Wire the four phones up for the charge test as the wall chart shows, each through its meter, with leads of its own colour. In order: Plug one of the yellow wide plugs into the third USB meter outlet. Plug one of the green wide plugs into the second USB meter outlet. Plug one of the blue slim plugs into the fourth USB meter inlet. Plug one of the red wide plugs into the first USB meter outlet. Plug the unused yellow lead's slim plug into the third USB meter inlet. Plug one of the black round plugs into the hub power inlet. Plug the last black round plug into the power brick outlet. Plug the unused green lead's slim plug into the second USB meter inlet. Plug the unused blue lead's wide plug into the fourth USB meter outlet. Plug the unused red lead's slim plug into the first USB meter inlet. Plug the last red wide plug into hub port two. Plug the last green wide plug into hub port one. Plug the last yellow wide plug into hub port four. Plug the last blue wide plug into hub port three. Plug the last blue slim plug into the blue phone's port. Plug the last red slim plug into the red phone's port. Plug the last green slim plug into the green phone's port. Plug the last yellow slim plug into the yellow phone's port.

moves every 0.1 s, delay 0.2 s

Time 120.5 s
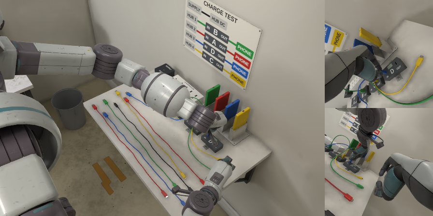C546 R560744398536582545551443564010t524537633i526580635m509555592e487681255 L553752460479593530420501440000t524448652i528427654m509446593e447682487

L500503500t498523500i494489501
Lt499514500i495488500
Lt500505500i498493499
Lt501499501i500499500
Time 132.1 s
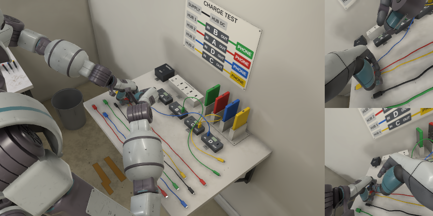C546 R475735495449555566581505558014t522534653i523582654m509555593e488729331 L460768518500600500420500440000t524454633i528431636m509446593e334676535

L501496500t500498498i500503498m500500499e502496502
L503492499t500495497i501505497m500500496e504495503
Re504498500 L510492496t500493497i501506497
L516497493t501495498i501505497m500500496
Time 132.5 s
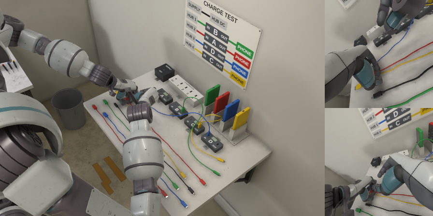C546 R475735495449555566581505558014t522534653i523582654m509555593e488729331 L460767518500600501420500440000t524453633i528434636m509446592e334675535

L514504494t501495498m500500496
L507508498i501506497m500500496
L502507499m500500496
hold
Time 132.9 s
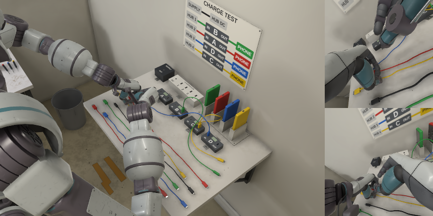C546 R475735495449555566581505558014t522534653i523582654m509555593e489729331 L465766516500600500420500440000t524452633i528434636m509446587e339677535

Lt501494498m500500496
hold
Li501505497
Lt501499498i501501497m500500502
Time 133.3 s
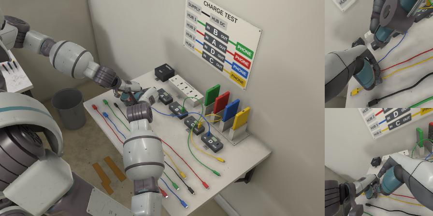C546 R475735495449555566581505558014t522534653i523582654m509555593e489729331 L465768516500600500420500440000t524452633i528434636m509446583e339678535

Lt500506500i499492499m500500507
Lt500512501i498487500m500501509
Li498487501m500499508
Lt500507500i499493500m499499505
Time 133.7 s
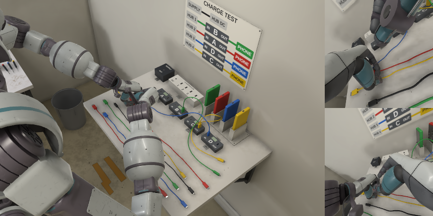C546 R475735495449555566581505558014t522534653i523582654m509555593e489729331 L465768516500600500420500440000t524455633i527430635m509446586e339678535

hold
Lm500500501
hold
hold
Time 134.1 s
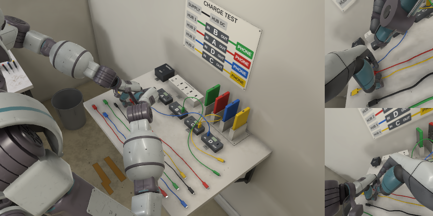C546 R475735495449555566581505558014t522534653i523582654m509555593e489729331 L465768516500600500420500440011t524464633i526420635m509445593e339678535

hold
L500495500
L498490502
L494485507
L489484511
L487485514
